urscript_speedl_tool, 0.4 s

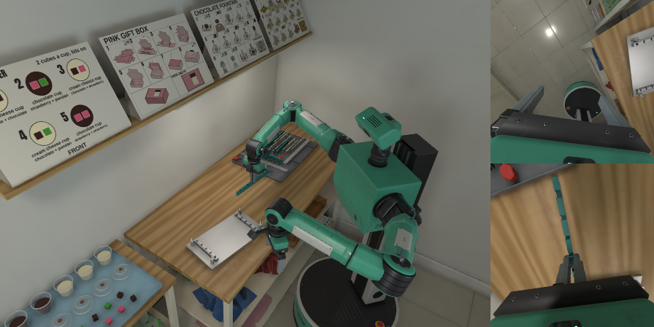R 71 1217 1523, 2 100 1, 75 -1 -66, 7. L 124 1010 845, 0 100 0, -25 0 97, 110. Base. Camera 1329, 1 59 81, 100 -2 0

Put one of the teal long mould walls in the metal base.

speedl(in_tool([-0.207, 0.114, -0.001, 0.00, 0.01, 0.05]), a=5) # right
rq_move(255) # right
speedl(in_tool([0.000, -0.001, 0.000, 0.00, 0.00, 0.00]), a=5) # left
rq_move(0) # left
set_base([0.000, 0.000, 0.000])
